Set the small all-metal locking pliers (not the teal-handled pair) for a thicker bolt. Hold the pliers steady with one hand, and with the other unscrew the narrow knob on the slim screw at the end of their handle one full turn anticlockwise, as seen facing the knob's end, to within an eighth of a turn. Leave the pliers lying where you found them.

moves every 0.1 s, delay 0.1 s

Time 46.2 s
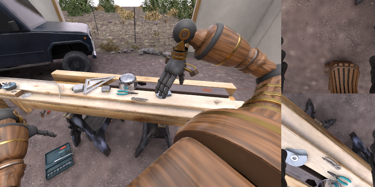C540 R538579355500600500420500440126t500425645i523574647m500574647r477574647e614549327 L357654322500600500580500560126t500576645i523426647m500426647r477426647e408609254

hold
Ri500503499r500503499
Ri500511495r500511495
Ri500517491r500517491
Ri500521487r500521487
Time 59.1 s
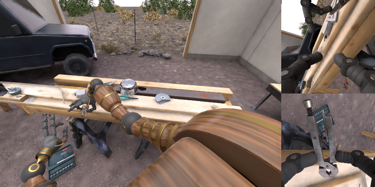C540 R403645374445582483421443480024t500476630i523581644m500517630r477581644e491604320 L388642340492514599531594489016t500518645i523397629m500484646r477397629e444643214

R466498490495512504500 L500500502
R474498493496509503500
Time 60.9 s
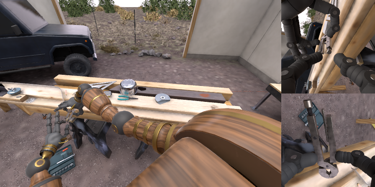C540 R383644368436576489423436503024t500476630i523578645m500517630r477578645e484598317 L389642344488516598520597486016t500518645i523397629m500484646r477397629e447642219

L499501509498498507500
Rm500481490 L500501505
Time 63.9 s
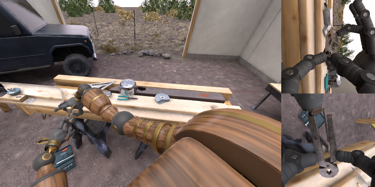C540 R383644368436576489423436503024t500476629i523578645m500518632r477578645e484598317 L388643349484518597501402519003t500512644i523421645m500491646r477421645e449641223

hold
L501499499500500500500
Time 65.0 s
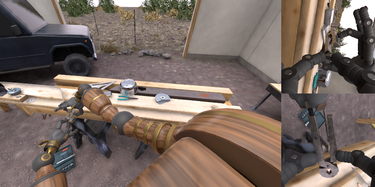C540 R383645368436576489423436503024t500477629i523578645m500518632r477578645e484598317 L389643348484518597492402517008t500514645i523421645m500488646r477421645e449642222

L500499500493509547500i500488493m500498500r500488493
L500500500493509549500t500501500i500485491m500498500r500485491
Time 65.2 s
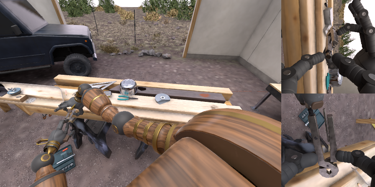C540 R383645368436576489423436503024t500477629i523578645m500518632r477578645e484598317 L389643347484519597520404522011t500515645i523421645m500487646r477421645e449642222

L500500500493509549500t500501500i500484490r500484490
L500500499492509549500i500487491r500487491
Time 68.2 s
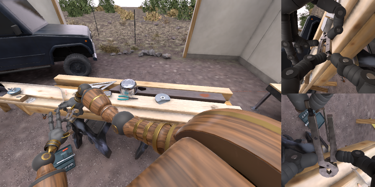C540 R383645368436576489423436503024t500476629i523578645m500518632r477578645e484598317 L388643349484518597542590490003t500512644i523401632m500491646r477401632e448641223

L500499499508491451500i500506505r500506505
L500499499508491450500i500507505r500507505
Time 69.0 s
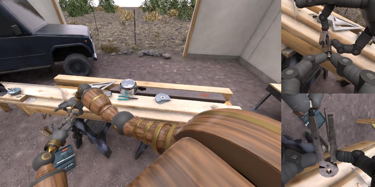C540 R383644368436576489423436503024t500476629i523578645m500518632r477578645e484598317 L388643349484519597590463522003t500512644i523415642m500491646r477415642e449641223

L500499499508490450500
L500499499508490451500
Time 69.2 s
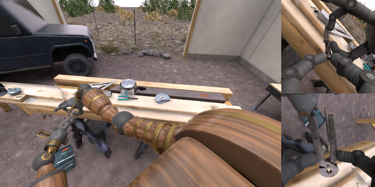C540 R383644368436576489423436503024t500476629i523578645m500518632r477578645e484598317 L388643349484518597568431524003t500512644i523415643m500491646r477415643e448641223

Rt500513493m500479486 L500499500508491451500
L500499499508491451500
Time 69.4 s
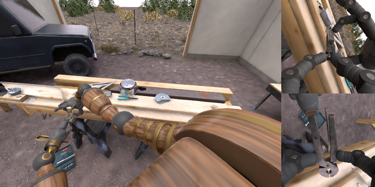C540 R383644368436576489423436503024t500476629i523578645m500518632r477578645e484598317 L388643349484518597536410523003t500512644i523415643m500491646r477415643e449641223

L500499499506493462500
L500499500503496482500
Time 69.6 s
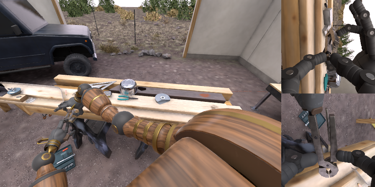C540 R383644368436576489423436503024t500476629i523578645m500518632r477578645e484598317 L388643348484518597501402519003t500511644i523415643m500491646r477415643e448641223

hold
L500498499500500500500
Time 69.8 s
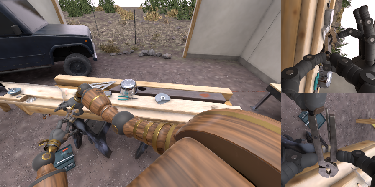C540 R383645368436576489423436503024t500476629i523578645m500518632r477578645e484598317 L388643349484519597492402517003t500511644i523415643m500491646r477415643e449641223

L501498499
hold
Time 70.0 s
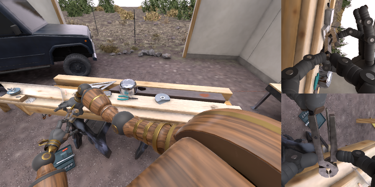C540 R383644368436576489423436503024t500476629i523578645m500518632r477578645e484598317 L388643348484519597492402518003t500511644i523415643m500490646r477415643e449641223

Ri500511494r500511494
Ri500512493r500512493
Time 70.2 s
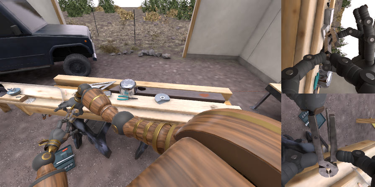C540 R383644368436576489423436503024t500476629i523578645m500518632r477578645e484598317 L388643349484519597492402517003t500511644i523415643m500490646r477415643e449641224

Ri500512493r500512493
Ri500512492r500512492 L499499499
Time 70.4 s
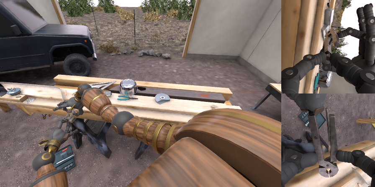C540 R383645368436576489423436503024t500476629i523587640m500518632r477587640e484598317 L389643349484519597492402518003t500511644i523415643m500490646r477415643e449641223

Ri500511492r500511492
Ri500511491r500511491
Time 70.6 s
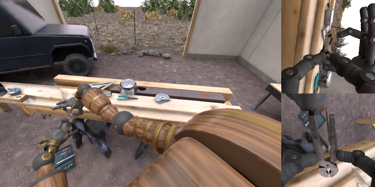C540 R383645368436576489423436503024t500476629i523591638m500518632r477591638e484598317 L388643348484519597492402518003t500511644i523415643m500490646r477415643e449641223

Ri500509493r500509493 L501499500
hold
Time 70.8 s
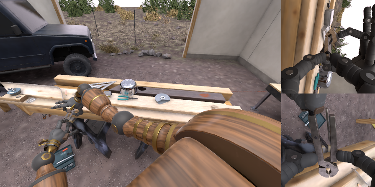C540 R383644368436576489423436503024t500476629i523599631m500518632r477599631e484598317 L388643348484519597492402517003t500511644i523415643m500490646r477415643e449641223

hold
R501499500
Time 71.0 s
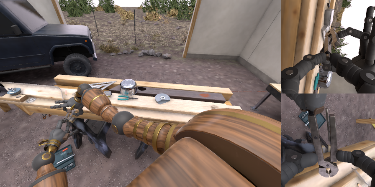C540 R383644368436576489423436503024t500476629i523604628m500518632r477604628e484598317 L388643349484519597492402518003t500511644i523415643m500490646r477415643e449641223

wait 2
L500499500501500499500t500494498m500510496
L500499498501500497500t500499500m500501500
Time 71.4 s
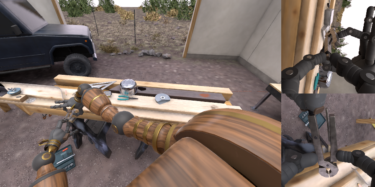C540 R383644368436576489423436503024t500476629i523604628m500518632r477604628e484598317 L389643349484519597492402518003t500511644i523415643m500490646r477415643e449641223

L501497489t500502500m500499500
R503499500501499500500 L503496479t500503500m500498500
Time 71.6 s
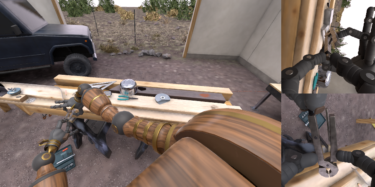C540 R383644368436576489423436503024t500476629i523604628m500518632r477604628e484598317 L388643348484518597490402517004t500512645i523415643m500489647r477415643e449641223

R515499504503495499500 L505495472t500504499m500497499
R529499509505491498500 L506494470t500508500i500492495m500492500r500492495
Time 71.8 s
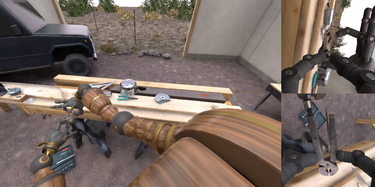C540 R384645368437577489423436502025t500476630i523604628m500518632r477604628e485598317 L389642344484518597489402517005t500512645i523415643m500489646r477415643e450642219

R541500514506487497500 L506494473i500487491r500487491
R548501516507485496500 L504495478
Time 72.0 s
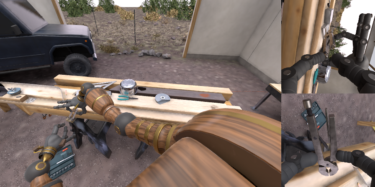C540 R388645370438578488422437497025t500476630i523604628m500518632r477604628e487602318 L390641339484518597489402517009t500514644i523415642m500487646r477415642e452644214

R551500517508484495500 L502497488i500491493r500491493
R551499517508484495500 Li500493494r500493494
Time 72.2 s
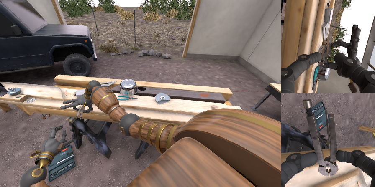C540 R400645374442580485421441483025t500476630i523604628m500518632r477604628e492605320 L391640333484518597489402517019t500519645i523405636m500482646r477405636e452645209

R551499517508484495500 Li500496496r500496496
R551499517507483495500 Li500496497r500496497
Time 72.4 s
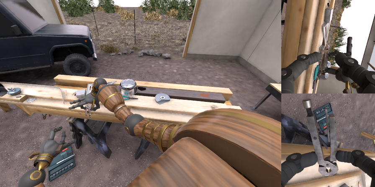C540 R412645377447583484422445470024t500476630i523604628m500518632r477604628e497608322 L391640332484518597489402517021t500520645i523401633m500481646r477401633e452645209

R552499517507483495500 Li500496496r500496496
R552498516508484495500 Li500496496r500496496
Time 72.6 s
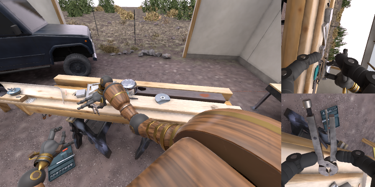C540 R423646381452586483425450457024t500476630i523604628m500518632r477604628e502610324 L391640332484518597489402517021t500520645i523401632m500481646r477401632e453645208

R552498515508484495500 Li500498498r500498498
R552500517508484495500 L501500500
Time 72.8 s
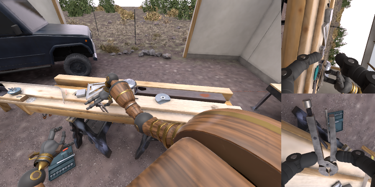C540 R434645385457589483429455445024t500476630i523604628m500518632r477604628e508612327 L391640332484518597489402517021t500520645i523398630m500481646r477398630e452645208

R552501518508484495500
R552501517507484495500
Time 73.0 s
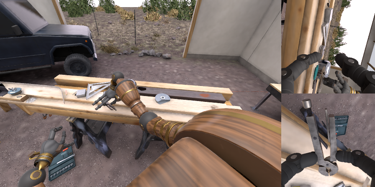C540 R446645389463591483436462434025t500476630i523604628m500518632r477604628e513613329 L391640332484518597489402517021t500520645i523397629m500481646r477397629e452645209

R551501517508484495500 L500499500
R551502516508484495500
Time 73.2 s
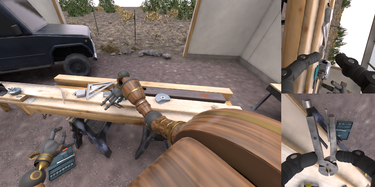C540 R455646392467593484441466427025t500476630i523604628m500518632r477604628e520614331 L391640332484518597489402517021t500520645i523397629m500481646r477397629e453645208

R551504515508484495500
R549505515508484495500
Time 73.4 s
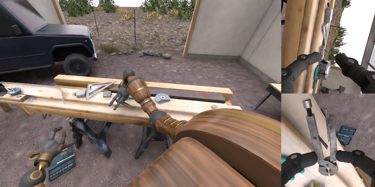C540 R469647396473595487452475416025t500476630i523604628m500518632r477604628e526614333 L391640332484518597489402517021t500520645i523397629m500481646r477397629e452645209

R547509514507484495500
R544512513507485496500
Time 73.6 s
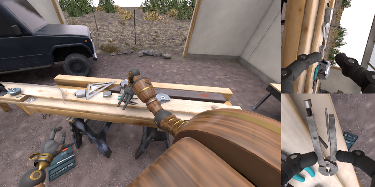C540 R480648400478597490462482409025t500476630i523604628m500518632r477604628e533615334 L391640332484518597489402517021t500520645i523397629m500481646r477397629e452645209

R534516510506488496500
R523518507505491497500
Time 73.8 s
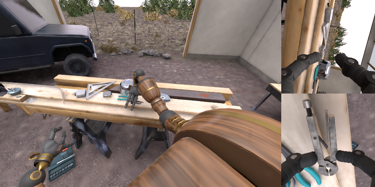C540 R490651403482598492473487405025t500476630i523604628m500518632r477604628e539616334 L391640332484518597489402517021t500520645i523397629m500481646r477397629e452645208

R512519504503494498500
R504518501502497499500
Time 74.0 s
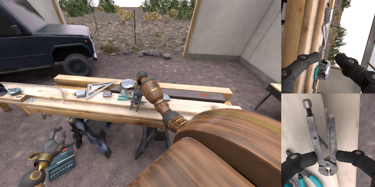C540 R495655405484599495480492402025t500476630i523604628m500518632r477604628e542617333 L391640332484518597489402517021t500520645i523397629m500481646r477397629e452645208

R501515500
R500511499
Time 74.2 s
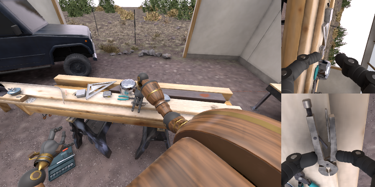C540 R496659405485599496482493402025t500476630i523604628m500518632r477604628e543618333 L391640332484518597489402517021t500520645i523397629m500481646r477397629e452645208

R500506499
hold
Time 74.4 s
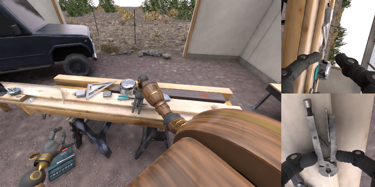C540 R497662405485599496482493402025t500476630i523604628m500518632r477604628e543618332 L391640331484518597489402517021t500520645i523397629m500481646r477397629e453645208

R501502499 L500499500
R499502500 L498500500
